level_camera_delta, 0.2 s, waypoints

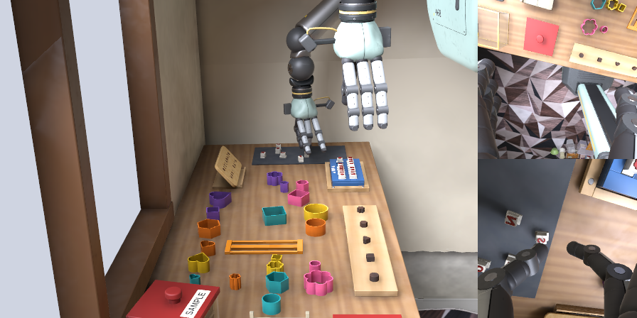R 163 663 1976, 2 100 -6, 26 -6 -96, 20, tips 0 -20 144, 23 100 132, 0 18 146, -23 97 134. L 183 317 1127, 0 100 0, -8 0 100, 126, tips 0 76 145, 23 -74 147, 0 -74 147, -23 -74 147. Base. Camera 726, -2 33 94, 100 5 0

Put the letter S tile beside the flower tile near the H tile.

R492514516501515500499t500501500i500504496m500500500r500504497 L501500500500500500500 B500500500
